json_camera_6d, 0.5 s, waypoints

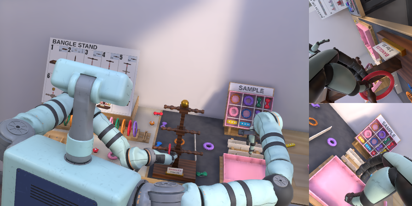R 353 162 1427, -9 84 53, 14 -52 84, 38, tips 12 14 104, 18 65 106, 3 65 105. L 55 201 1495, 25 -13 96, -96 -17 23, 4, tips 13 -32 104, 18 -48 105, 4 -48 105. Base. Camera 1801, 9 -84 -53
{"right": {"position": [0.353, 0.162, 1.427], "rotation": [-0.986, -0.151, 0.075, 0.144, -0.520, 0.842], "gripper": 0.038, "thumb": [0.012, 0.014, 0.104], "index": [0.018, 0.065, 0.106], "middle": [0.003, 0.065, 0.105]}, "left": {"position": [0.055, 0.201, 1.495], "rotation": [-0.132, 0.977, 0.168, -0.958, -0.170, 0.231], "gripper": 0.004, "thumb": [0.013, -0.032, 0.104], "index": [0.018, -0.048, 0.105], "middle": [0.004, -0.048, 0.105]}, "base": [0.000, 0.000, 0.000]}

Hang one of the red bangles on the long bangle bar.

{"right": {"position": [0.353, 0.162, 1.427], "rotation": [-0.986, -0.150, 0.075, 0.144, -0.520, 0.842], "gripper": 0.038, "thumb": [0.012, 0.014, 0.104], "index": [0.018, 0.065, 0.106], "middle": [0.003, 0.065, 0.105]}, "left": {"position": [0.054, 0.205, 1.498], "rotation": [-0.155, 0.973, 0.170, -0.947, -0.195, 0.254], "gripper": 0.000, "thumb": [0.014, -0.035, 0.103], "index": [0.018, -0.046, 0.104], "middle": [0.004, -0.046, 0.105]}, "base": [0.000, 0.000, 0.000]}
